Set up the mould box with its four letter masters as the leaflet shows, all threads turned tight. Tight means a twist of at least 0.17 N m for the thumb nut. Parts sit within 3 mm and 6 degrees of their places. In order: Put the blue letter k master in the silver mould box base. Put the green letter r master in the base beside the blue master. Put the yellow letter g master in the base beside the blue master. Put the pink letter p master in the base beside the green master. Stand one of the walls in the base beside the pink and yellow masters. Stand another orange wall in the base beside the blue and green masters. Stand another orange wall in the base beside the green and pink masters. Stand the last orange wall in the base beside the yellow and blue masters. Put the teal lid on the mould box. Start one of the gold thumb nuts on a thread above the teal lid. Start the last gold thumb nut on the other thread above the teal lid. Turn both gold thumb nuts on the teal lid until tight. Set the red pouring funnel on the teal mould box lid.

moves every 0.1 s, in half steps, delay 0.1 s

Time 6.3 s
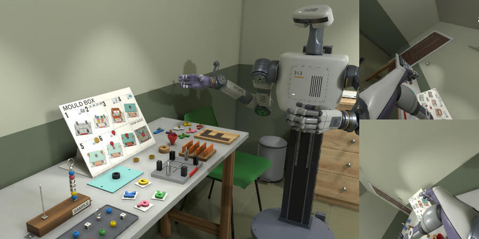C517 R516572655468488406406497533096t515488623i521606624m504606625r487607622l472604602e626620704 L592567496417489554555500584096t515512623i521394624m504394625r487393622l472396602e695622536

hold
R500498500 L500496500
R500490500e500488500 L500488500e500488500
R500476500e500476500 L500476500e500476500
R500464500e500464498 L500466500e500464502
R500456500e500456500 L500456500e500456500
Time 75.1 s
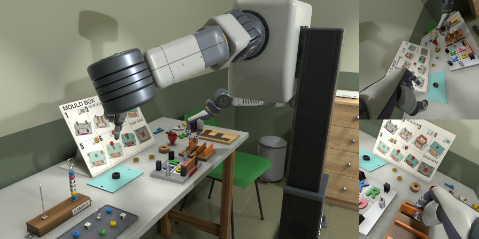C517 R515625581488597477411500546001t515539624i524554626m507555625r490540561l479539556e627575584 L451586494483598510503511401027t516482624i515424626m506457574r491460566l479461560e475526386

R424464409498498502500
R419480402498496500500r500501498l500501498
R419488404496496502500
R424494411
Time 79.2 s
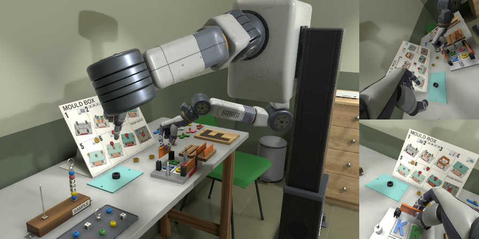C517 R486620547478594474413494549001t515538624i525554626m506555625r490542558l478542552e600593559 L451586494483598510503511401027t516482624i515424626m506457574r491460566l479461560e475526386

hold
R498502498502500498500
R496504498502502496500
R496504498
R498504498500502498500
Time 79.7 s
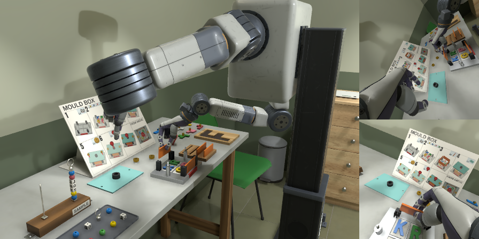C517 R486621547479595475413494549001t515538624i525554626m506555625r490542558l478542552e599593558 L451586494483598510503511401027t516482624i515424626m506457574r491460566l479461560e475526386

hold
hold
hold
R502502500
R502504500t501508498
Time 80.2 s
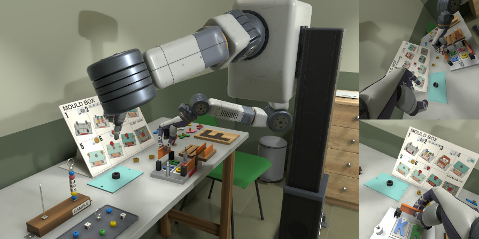C517 R486621546480595475414495550001t515538624i525554626m506555625r490542558l478542552e598593557 L451586494483598510503511401027t516482624i515424625m506457574r491460566l479461560e475526386

R502506502
R500506502
R500504502e499498506
R500502502e499498506
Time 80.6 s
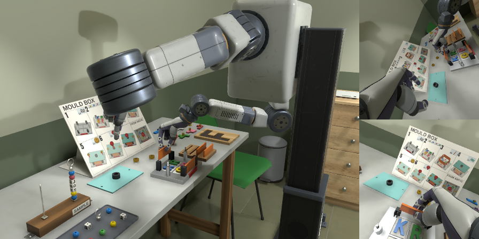C517 R486622547480595475414495550001t515538625i525554626m506555625r490542558l478542552e599593557 L451586494483598510503511401027t516482624i515424626m506457574r491460566l479461560e475526386

R500504502502502498500e498498504
R500506500e498500498
R500504498502500498500
hold
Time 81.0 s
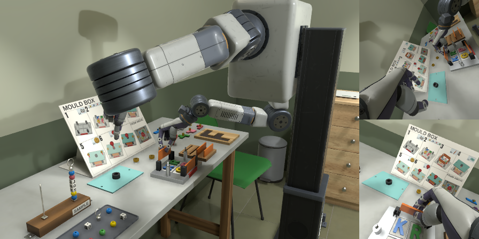C517 R486623547480595476414495551001t515538625i525554626m506555625r490542558l478542552e598593558 L451586494483598510503511401027t516482624i515424626m506457574r491460566l479461560e475526387

hold
hold
R498508500502500498500
R498518498504498496500
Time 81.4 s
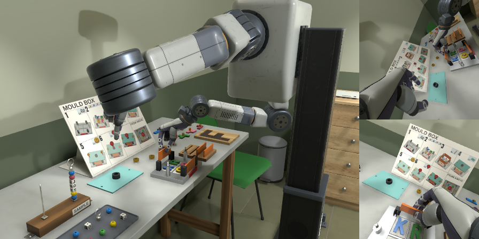C517 R486623547481595477414495550001t515538625i525554626m506555625r490542558l478542552e598593558 L451586494483598510503511401027t516482624i515424626m506457574r491460566l479461560e475526387

R498528498
R500532498
R500530500
R500524500
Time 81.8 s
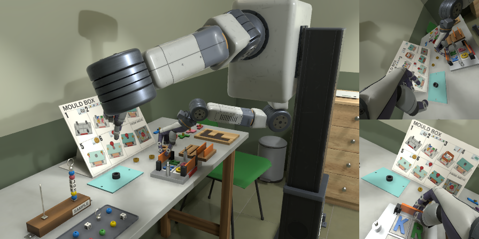C517 R486628546483596478413495549001t515538625i525554626m506555625r490542558l478542552e598593557 L451586494483598510503511401027t516482624i515424626m506457574r491460566l479461560e475526387

R500516500
hold
R500504500
hold
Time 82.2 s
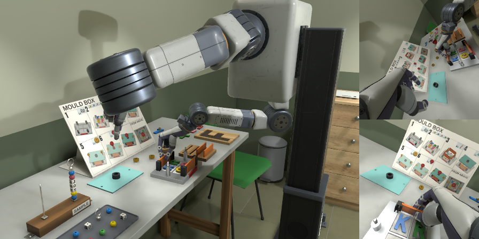C517 R486631546482596478413495549001t515538625i525554626m506555625r490542558l478542552e598593557 L451586494483598510503511401027t516482624i515424626m506457574r491460566l479461560e475526387

R500502500500500498500
hold
hold
hold
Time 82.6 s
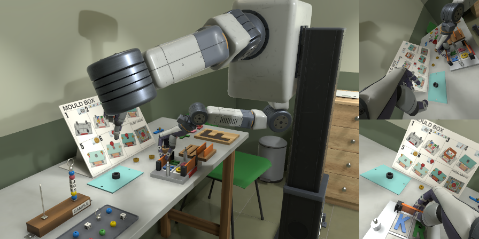C517 R486631546483596478413496549001t515538625i525554626m506555625r490542558l478542552e598593557 L451586494483598510503511401027t516482624i515424626m506457574r491460566l479461560e475526387

Rt501504499i499498500m500498499
R500500500t500501500i500499500m500499500
R500498500t500498500i500502500m500502500
R500494500t500496500i500504500m500504500
R500476500t500493499i500510500m500508499r500500502l500500502
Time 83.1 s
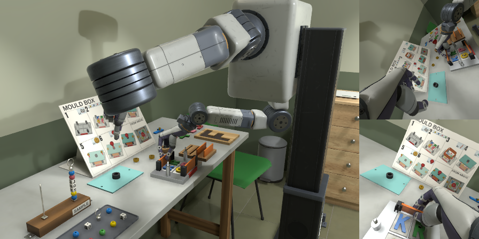C517 R486631546483596478413496549004t515537625i525555626m506556625r490542558l478542552e598593557 L451586494483598510503511401027t516482624i515424626m506457574r491460566l479461560e475526387

R505456505502500500500t500495500i500507500m500505500r500500503l500498504
R529444524511500493500t500497500r500498506l500499503
R559446547522500486500i499500499l501498504
R583462566530498481500r500500502
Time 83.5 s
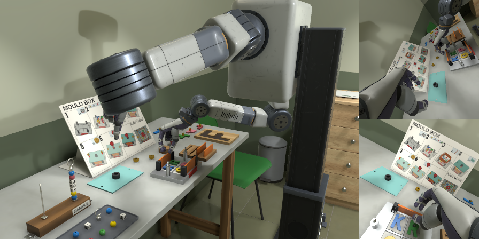C517 R490623549486597483413496549016t515531625i525563626m506562625r490541562l478540556e598593558 L451586494483598510503511401027t516482624i515424626m506457574r491460566l479461560e475526387

R596480578535498478500r500500502l501499503e554480553
R601500580537498474500r500500502e560474553
R598510578537500476500e561470547
R589522569533500478500l500500501
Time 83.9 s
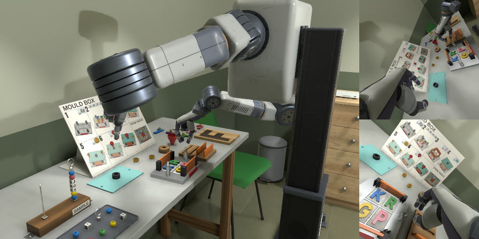C517 R509620565501600506412498548016t515531625i524562625m506562625r490541565l479539559e608589567 L451586494483598510503511401027t516482624i515424626m506457574r491460566l479461560e475526386

R570530556526498483500
R548536538518498486500
R528536521511500491500
R511524509
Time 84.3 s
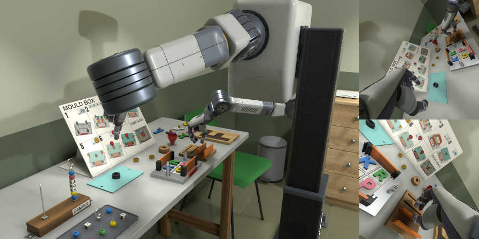C517 R523626576512597522412500547016t515531625i524562625m506562625r490541566l478539560e619584573 L451586494483598510503511401027t516482624i515424626m506457574r491460566l479461560e475526386

hold
hold
hold
R500514500
R500530500500502500500
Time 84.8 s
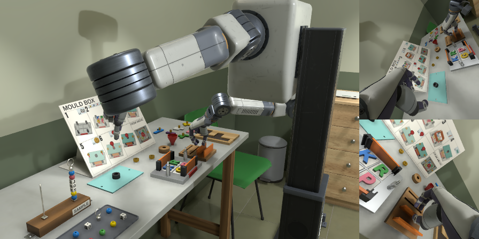C517 R523628576513597523412500547016t515531625i524562625m506562625r490541566l478539560e620584573 L451586494483598510503511401027t516482624i515424626m506457574r491460566l479461560e475526387

R502536500500504500500
R500528500
R500516500
hold
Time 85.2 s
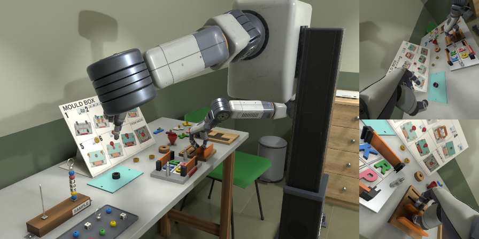C517 R523633576513597522413500549016t515531625i524562625m506562625r490541566l478539560e620584571 L451586494483598510503511401027t516482624i515424626m506457574r491460566l479461560e475526387

hold
hold
Rt500506500i500497501m500495500
hold
Rt500506500i500495500m500495500
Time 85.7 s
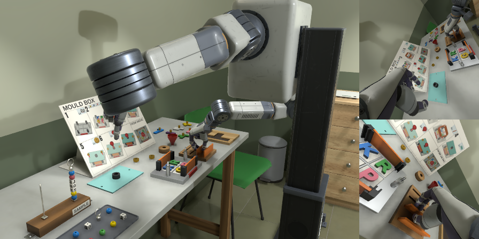C517 R523634576513597522413500549011t515534625i524561626m506560625r490541566l478539560e620584571 L451586494483598510503511401027t516482624i515424626m506457574r491460566l479461560e475526387

Rt500505500i500493500m500495500
Rt500505500i500494500m500495500
Rt500502500i500494500m500499500
Rt500505498i499498499m500499499
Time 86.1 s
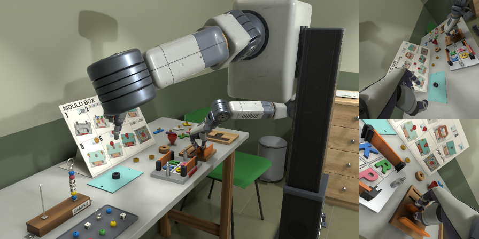C517 R523634576513597522413500549002t515538625i524555626m506555626r490541566l478539560e620584571 L451586494483598510503511401027t516482624i515424626m506457574r491460566l479461560e475526387

Rt501509496i499497498m500497498r500500498l501501498
R500484500r500500497
R500450500t501509497i499495498m500495498l501500497
R497418494498488500500r500500497l500500498e497490530
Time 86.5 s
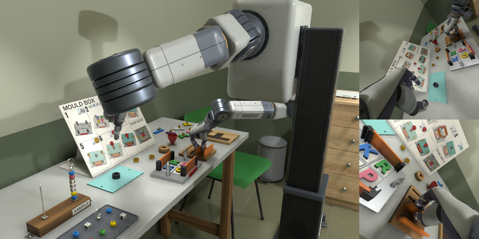C517 R523630576513597522413500549001t515539624i524555626m506555625r490541563l479540557e620584571 L451586494483598510503511401027t516482624i515424625m506457574r491460566l479461560e475526387

R490404483494466499500r500500497l500500498e493480558
R483416470490444499500t501509498l500500498e491470577
R480442463490432499500r500500497l501501498e488462583
R478462461490428499500
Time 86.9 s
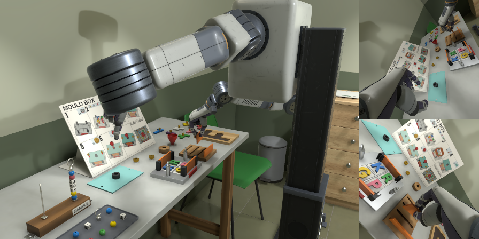C517 R521615572508597521403502525001t515539625i524554626m507555625r490541560l479540555e619581580 L451586494483598510503511401027t516482624i515424625m506457574r491460566l479461560e475526387

R478474461490426501500r500501498l500501498
R479484459492426501500
R479490459494424501500
R478496461496424504500
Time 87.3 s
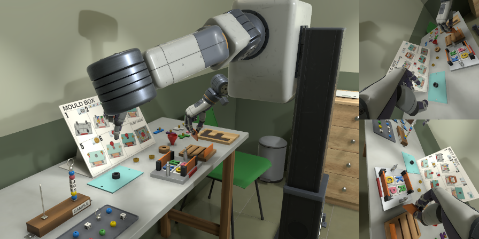C517 R516610564498598518403502475001t515539625i524555626m507555626r490541558l478541553e616573596 L451586494483598510503511401027t516482624i515424626m506457574r491460566l479461560e475526387

R478500461498426504500r500501499
R478506461500426504500
R476512461502426504500
R478522465503432506500
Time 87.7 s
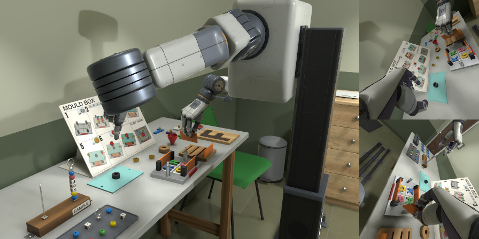C517 R512611556488598514428500431001t515539625i524555626m507555626r490542558l478541553e607567606 L451586494483598510503511401027t516482624i515424626m506457574r491460566l479461560e475526387

R481534470503442506500
R488540479502460504500
R495538489500480500500
R498528496500494500500
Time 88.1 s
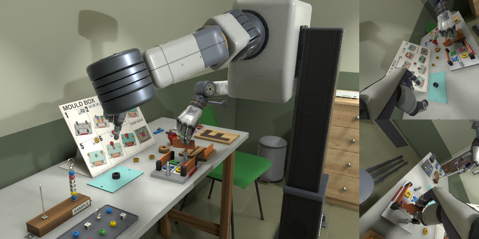C517 R508617551480598510456500410001t515539625i524555626m507555626r490542558l478541553e597566608 L451586494483598510503511401027t516482624i515424626m506457574r491460566l479461560e475526387

hold
hold
hold
R502504502497502506500
R504508502495504511500
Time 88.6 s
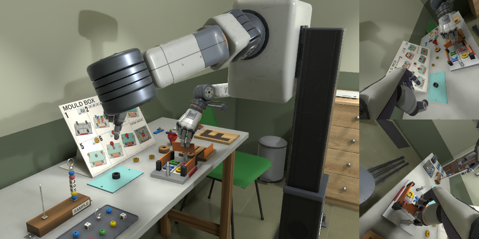C517 R508619550480597510457500410001t515539625i524555626m507555626r490542558l478541553e597567608 L451586494483598510503511401027t516482624i515424626m506457574r491460566l479461560e475526387

R504508502
R502504502
hold
R500502500
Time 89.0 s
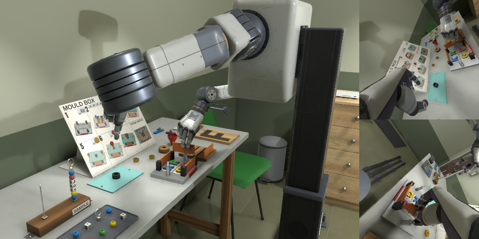C517 R508621551475597508455496411001t515539625i524555626m507555626r490542558l478541553e600566608 L451586494483598510503511401027t516482624i515424626m506457574r491460566l479461560e475526387

hold
hold
hold
R500502500
